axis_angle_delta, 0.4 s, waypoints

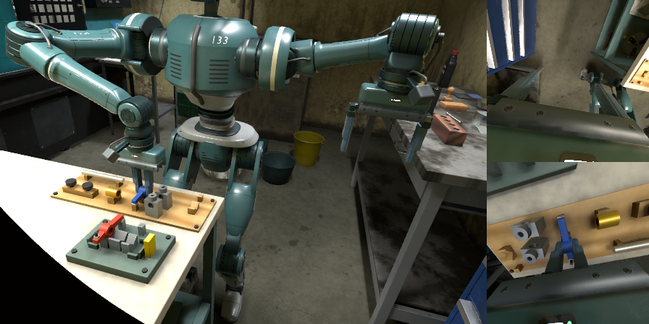R 364 -50 44, 0 0 -100, 0 -100 0, 18. L 357 468 252, 0 0 -100, 0 -100 0, 110. Base. Camera 936 335 488, -86 -19 -47, -26 96 7

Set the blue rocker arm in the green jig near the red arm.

right position: 0.2 0.1 6.0; rotation: 0.02 0.00 -1.00 2.0; gripper: 1.1
left position: 0.0 0.0 0.0
base: 0.0 0.0 0.0
